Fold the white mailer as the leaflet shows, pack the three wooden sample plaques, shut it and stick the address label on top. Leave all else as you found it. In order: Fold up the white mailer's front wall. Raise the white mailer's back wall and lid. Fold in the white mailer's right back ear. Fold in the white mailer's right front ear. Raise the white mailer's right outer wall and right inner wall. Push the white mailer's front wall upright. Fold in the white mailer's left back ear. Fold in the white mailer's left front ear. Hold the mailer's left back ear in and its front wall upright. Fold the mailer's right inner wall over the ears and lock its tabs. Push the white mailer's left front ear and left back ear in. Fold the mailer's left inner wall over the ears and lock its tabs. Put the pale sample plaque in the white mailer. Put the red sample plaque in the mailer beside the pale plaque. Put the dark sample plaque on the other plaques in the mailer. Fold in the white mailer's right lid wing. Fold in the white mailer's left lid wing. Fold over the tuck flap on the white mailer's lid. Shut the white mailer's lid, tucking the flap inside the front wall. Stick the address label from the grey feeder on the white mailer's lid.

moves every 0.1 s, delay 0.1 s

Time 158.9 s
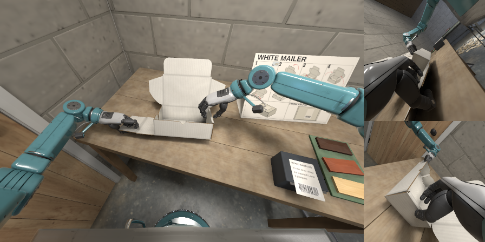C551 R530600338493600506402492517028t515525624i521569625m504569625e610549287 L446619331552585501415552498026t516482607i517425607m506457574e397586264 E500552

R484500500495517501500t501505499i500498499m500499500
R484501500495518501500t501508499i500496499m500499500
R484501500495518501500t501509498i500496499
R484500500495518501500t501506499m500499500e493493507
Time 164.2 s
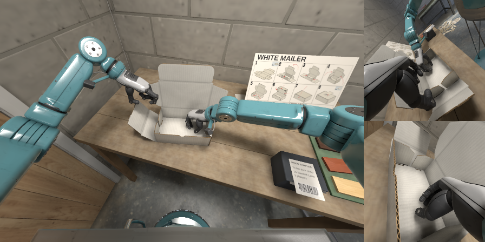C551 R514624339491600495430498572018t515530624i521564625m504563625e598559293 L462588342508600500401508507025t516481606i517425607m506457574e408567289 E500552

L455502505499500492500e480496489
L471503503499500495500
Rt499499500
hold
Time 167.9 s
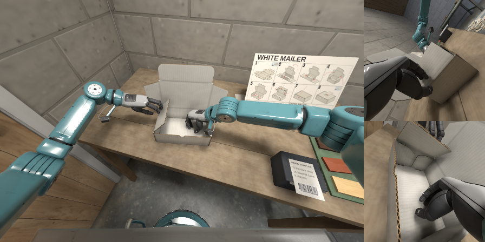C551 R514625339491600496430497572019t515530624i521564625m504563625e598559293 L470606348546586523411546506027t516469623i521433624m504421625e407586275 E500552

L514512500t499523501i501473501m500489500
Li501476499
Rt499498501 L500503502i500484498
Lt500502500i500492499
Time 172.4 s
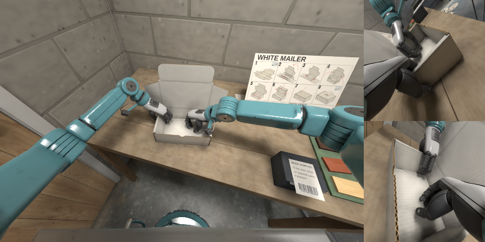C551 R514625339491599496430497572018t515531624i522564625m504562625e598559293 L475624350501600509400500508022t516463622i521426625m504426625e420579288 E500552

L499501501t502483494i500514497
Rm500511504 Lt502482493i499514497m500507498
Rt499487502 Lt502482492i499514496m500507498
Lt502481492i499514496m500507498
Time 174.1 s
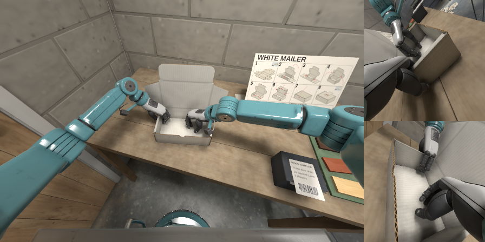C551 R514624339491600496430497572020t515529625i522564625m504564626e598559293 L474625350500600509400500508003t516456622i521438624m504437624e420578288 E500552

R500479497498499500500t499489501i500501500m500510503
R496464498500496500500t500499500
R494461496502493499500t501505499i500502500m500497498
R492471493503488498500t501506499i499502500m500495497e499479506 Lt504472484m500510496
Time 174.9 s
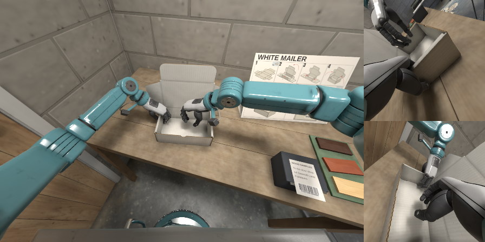C551 R509605334497600500414497551029t515525624i521568625m504569625e598547296 L474624350501600509400500508003t516455622i521437624m504436624e420578288 E500552

R485486492504483497500t500498500i500502500m500502500
R480490493503484497500t500495500i500505500m500505500
R476495494502486498500t500499500i500501500m500501500 Lm500511495
R469499495501487498500t500494500i500506500m500506500
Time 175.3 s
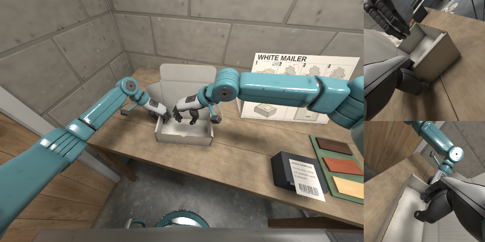C551 R502600331500600505404499529036t515521624i521573625m504573625e592544299 L474624350501600509400500508003t516455622i521437624m504436624e420578288 E500552

R464503497500489498500t500498500i500501500m500501500
R461505498499490498500t500494500i500506500m500506500e461502512
R461506498499490499500t500495500i500505500m500505500e460503510
R472504498499492500500
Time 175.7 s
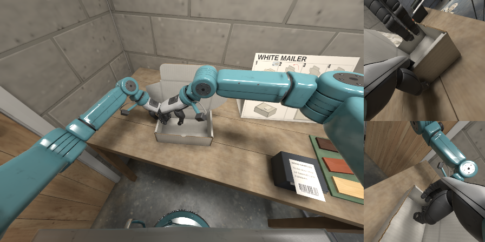C551 R487601329502600505401502513046t515517624i521577625m504577625e576545304 L474624350501600509400500508003t516455622i521437624m504436624e420578288 E500552

R487502499
hold
hold
hold
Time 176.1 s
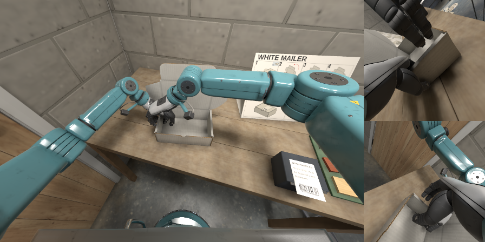C551 R482602329502600505400502507051t514514624i521580625m504580625e572546304 L474624350501600509400500508003t516455622i521437624m504436624e420578288 E500552

R505506500
R508512500
R507514500
R503514501
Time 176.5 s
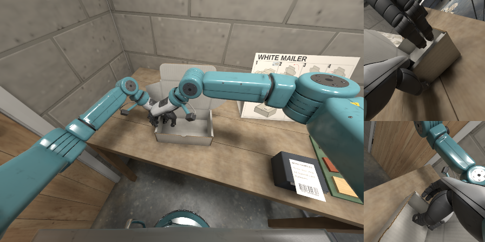C551 R483604329502600505400501508052t514514624i521580625m504580625e574547304 L474624350501600509400500508003t516455622i521437624m504436624e420578288 E500552

R502515500500501499500
R503519500 Lt504473484i499518493m501512494
R503519500500500497500
hold
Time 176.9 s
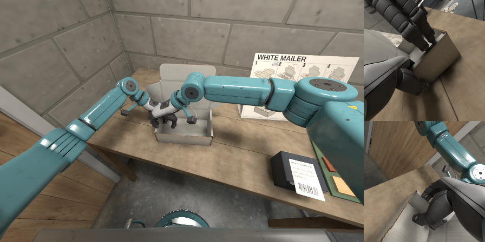C551 R483606329499600505400498508050t514514624i521578624m504580625e575549304 L474624350501600509400500508003t515455621i521437624m504436624e420579288 E500552

Ri500503502m500501501
Ri500504502
hold
Ri500505502m500502501
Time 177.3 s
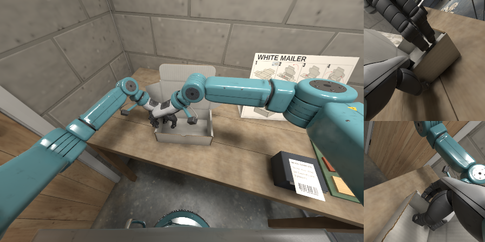C551 R483606329497600505400497508050t515514624i521578625m504579625e575550304 L474624350501600509400500508003t516455621i521437624m505436624e420578288 E500552

R504512500
R505499500i500506502
R510488500499503495500t501499500i500506501m500502500
R520480500500507497500i500504500m500501499e518481498
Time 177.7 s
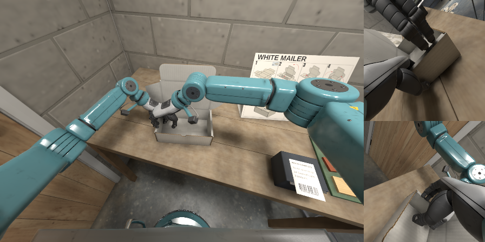C551 R484605329499600505400499508053t515514624i521581626m504581626e576549303 L474624350501600509400500508003t516455621i521437624m505436624e420578288 E500552

R534478499499512499500t500497500i500500499m500501499e533480493
R546482498499515500500i500498499e544483487
R552486497498517500500t500497500i500499499m500502500e549488481 L500500500t503478489i499514495m500511495
R554488496498518501500e550490476 L500499500t502483492i500511497m500509496
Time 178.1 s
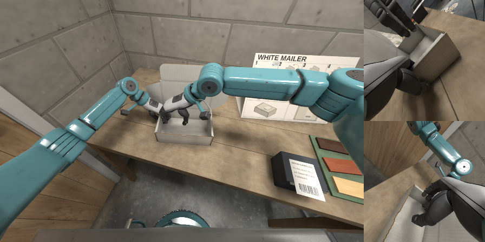C551 R497597328501600504403501523057t515511624i521584626m504582625e588542301 L474624350501600509400500508003t516455621i521437624m505436624e420578288 E500552

R554489494498518501500t500498500i500502500m500502500 L500495500t501490496i500506499m500505498
R554491492498518501500 L501488500t500499500i500501500m500501500
R553492490499517500500t500498500i500502500m500502500 L501481500t500500499i500500499m500499500
R553495487499517500500 L501477499t500501499i500499499
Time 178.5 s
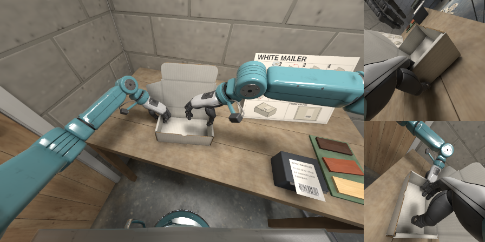C551 R523592326500600501414499551060t515509624i521585625m504585625e614539285 L475621350501600509400500508006t516456622i521435625m505435624e419577288 E500552

R552497485499516500500 L500472499t500499499i500501499m500501499
R552500482499516500500 L500468499t500499500i499500500m500500499
R552501480500515500500 L499468498499499499500t500508501i500494500m500494500
R552502478500515500500 L498471496499499498500t500519502i500488501m500488501e491490503
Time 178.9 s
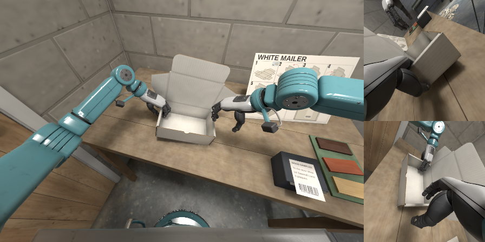C551 R542591320500600500426499568063t515508624i521586625m504586625e626539271 L475610349501600509400500508008t515458622i521435624m505435624e418574289 E500552

R551502478500515499500t500499500i500501500m500501500 L497480493499500496500t500519501i500491501m500492501
R551502478500515499500 L495490492498500494500t500516501i500492501m500493501
R552502478500515500500 L493498491498499492500
R552502478500515500500 L492502491498499491500t500506501i500496500m500495501
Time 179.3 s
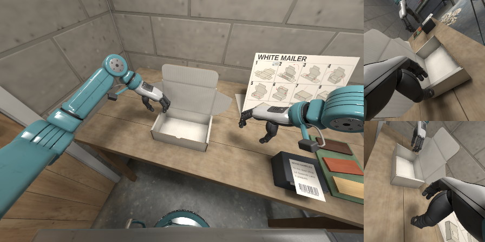C551 R564591311500600501443499582064t515508624i521586625m504586625e636538246 L474601347506600507400505507038t515477624i521423625m505424625e414572289 E500552

R551502479500515500500 L491504490498499491500t500506501i500496500m500494501
R551502479500515500500e496499440 L491505490498499491500m500497500
R552502478500515499500t500499500 L491505490498499491500t500505500i500496500m500496500
R551502478500515500500 L492505489497499491500t500504500i500499500m500499500
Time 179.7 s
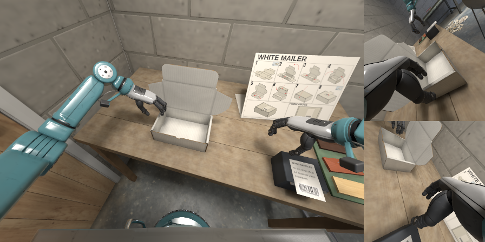C551 R589592301499600502465498594064t515507624i521586625m504586625e636536213 L470602342520598505402520505052t515485625i521418626m505418626e408578282 E500552

R552502478499515500500i500501500m500501500 L491504489497499491500t500505500i500497500m500497500
R552502479500516500500e484497459 L491504490498499491500t500504500i500498500
R552502478500516499500e483500464 L492505490498499491500t500505500i500497500m500497500
R552502478500515499500e484499469 L492505490498499491500t500505500i500497500m500497500
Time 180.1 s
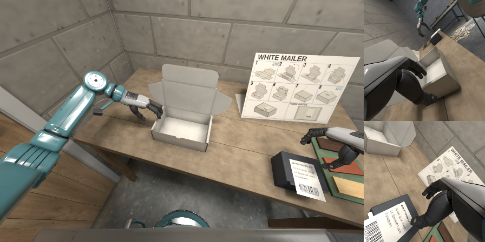C551 R608593293500600502484498599065t515507624i521587625m504587625e631534199 L468604338531595502405531503059t515490625i521415626m504415626e405581277 E500552

R552501478500515500500t500499500e485497474 L492505490498499491500t500505500i500496500m500496500
R552501478500515500500e487498480 L491505490498499491500t500504500i500496500m500496500
R551502478500515500500i500501500m500501500e489499484 L493504491498499493500
R551503479500515500500e492500489 L496502496499499496500
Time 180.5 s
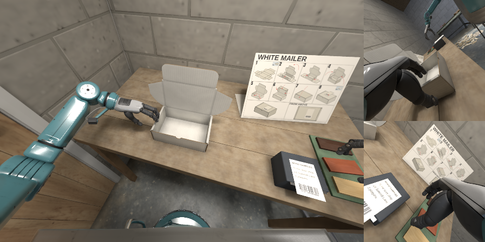C551 R633594283500600503509497600066t515506624i521587625m504587625e624534186 L464606333545589500411545500070t515496625i521410626m504411626e401586269 E500552

R547508481500514499500e495502493
R537517484500511499500
R524530489500508500500 L501500500
R512543495
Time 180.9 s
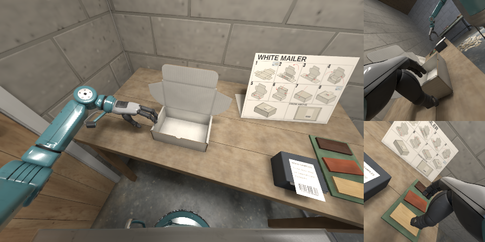C551 R651599275501600503527497596067t515506624i521588625m504588625e623535185 L464606333547588500412547499071t515496625i521410626m504410626e401586269 E500552

R504542499500501499500e505513507
R501523500e503510505
R500506500e500503500
Re500499500
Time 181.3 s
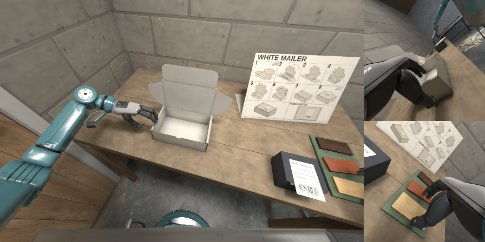C551 R653612275501600503529497596067t515506624i521588625m504588625e624539187 L464606332547588500412547499071t515496625i521410626m504410626e401586269 E500552

hold
L501500500500501500500
L508502498500507499500
L517505495499514498500
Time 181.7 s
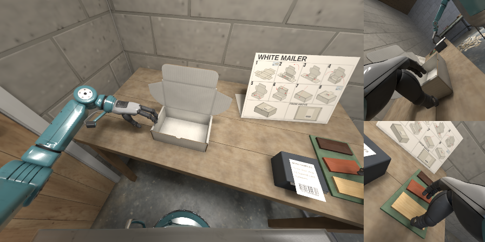C551 R653612275501600503529497596067t515506624i521588625m504588625e624538187 L464606332547588500412547501071t515496625i521410626m504410626e402586270 E500552

L522506494499517498500
L523505494500516498500
L521503494500511499500
L518501494
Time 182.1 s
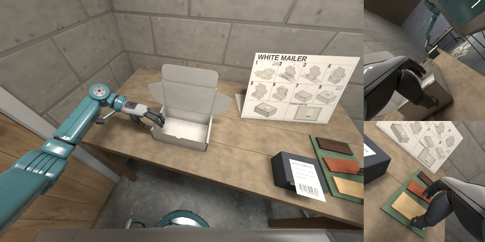C551 R653612275501600503529497596067t515506624i521588625m504588625e624538187 L472608330548587489415550518071t515496625i521410626m504410626e409585276 E500552

L515500493500501500500
L513501490
L512500489
L512500489
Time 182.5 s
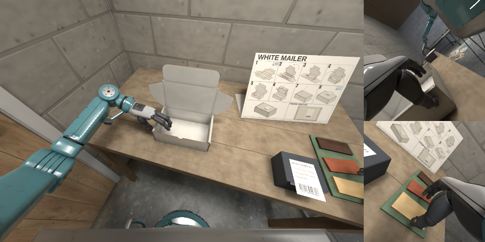C551 R653612275501600503529497596067t515506624i521588625m504588625e624538187 L479608327548587487416550522072t515497625i521410626m504410626e412587276 E500552

L512500490
L512500490
L507500493
L503500497
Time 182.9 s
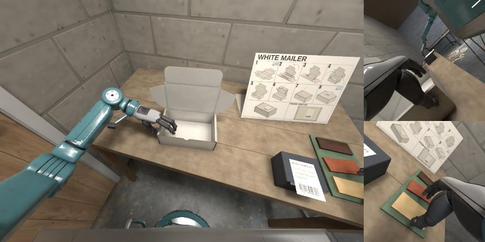C551 R653612275501600503529497596067t515506624i521588625m504588625e624538187 L484608322548587487416550522072t515497625i521410626m504410626e413589274 E500552

hold
hold
R500510500t500499500 L489497502500499500500
R501520500500499500500 L478494505500497500500
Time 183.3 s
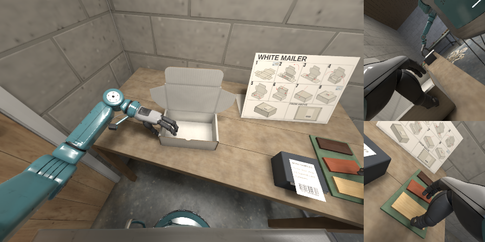C551 R653613275501600503529497596067t515506624i521588625m504588625e624539187 L483608322548587487416550521072t515497625i521410626m504410626e412589273 E500552

R501522501 L473495509500493501500
R501519501500499500500 L475497511500488502500
R501516500500499500500 L475498513500485502500e480495487
R500514500e502507503 L477498512501486502500e481495488
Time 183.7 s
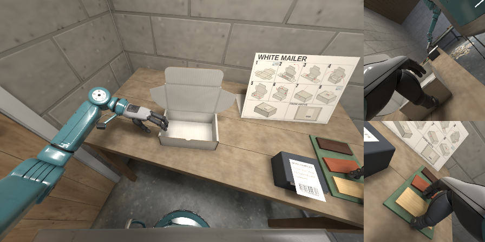C551 R653622275501600503527497596068t515505624i521588625m504588625e626541190 L472606326548588495413548508072t515497625i521410626m504410626e404588269 E500552

R500508500 L485499508501491501500
hold
R500503499
Rt501504500i500497500m500497500
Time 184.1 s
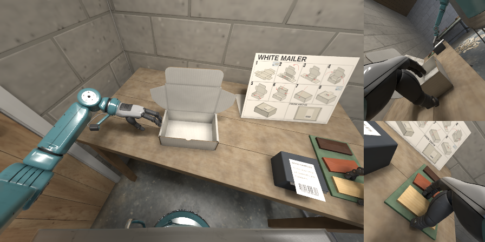C551 R653623275501600503527497596068t514505624i521588625m504588625e627542191 L468606329547588499412547502072t515497625i521410626m504410626e402587267 E500552

Rt501509500i500491500m500492500
Rt501513500i500488500m500488500
Rt501502500i500499500m500499500
Rt501509500i500498500m501500500
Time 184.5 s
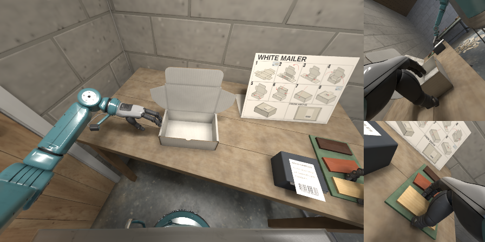C551 R653623275501600503527497596056t515509624i521579625m504580625e627542191 L469606329547588499412547502072t515497625i521410626m504410626e402587268 E500552

Rt501516499i500495499m500499500
Rt502522498i499489499m500494500
hold
R501502501t502522497i500489498m500495499
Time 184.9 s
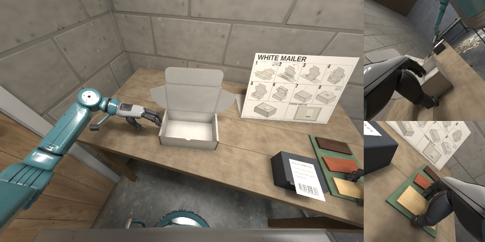C551 R653623275501600503527497596053t514511624i521578625m504579625e627542191 L469606329547588499412547502072t515497625i521410626m504410626e402587268 E500552

R501496501
R501488501
R500482501m500495499
R499482499i499488498
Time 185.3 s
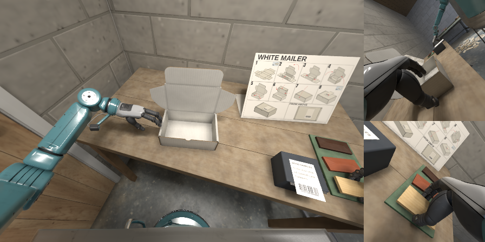C551 R653620275501600503527497596051t515513624i521578625m504579625e626541190 L468606328547588499412547502072t515497625i521410626m504410626e401587267 E500552

R500489500
hold
hold
hold
R500479500
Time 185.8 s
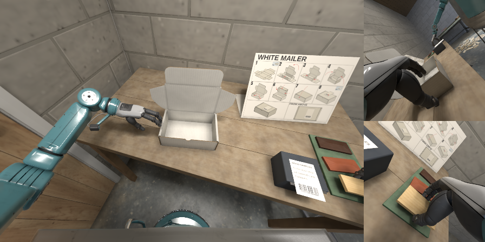C551 R653616275501600503527497596051t515513624i521578625m504579625e625539188 L468606329547588499412547502072t515497625i521410626m504410626e401587267 E500552

R499459500e493492490
R495453501500498500500
R489459505500496500500
R478470510500493500500
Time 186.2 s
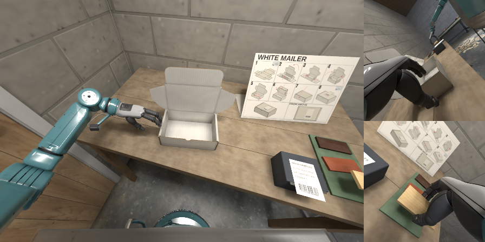C551 R652601275501600503525497597051t515513624i521578625m504579625e623535185 L468606329547588499412547502072t515497625i521410626m504410626e402587268 E500552

R467481514500489500500
R458491518500485501500t500519497e505500507
R452498521500483501500e508503511
R448500522500482500500e511501517
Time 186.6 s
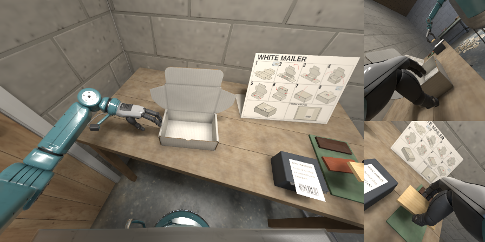C551 R637594282501600503508497600051t514513624i521578625m504579625e625534187 L468606329547588499412547502072t515497625i521410626m504410626e402587267 E500552

R447500522500482500500e513500521
R447500522500482501500e515502525
R447501522500482501500e516503529
R448501523500482500500e517504534
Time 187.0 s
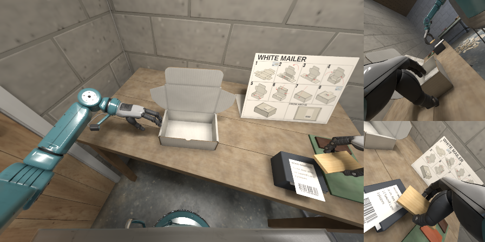C551 R617594290500600503485497599051t514513624i521578625m504579625e629534194 L468606329547588499412547502072t515497625i521410626m504410626e402587268 E500552

R447501522500482500500e516505540
R447501522500482501500
R448501522500482501500
R448500523500482501500
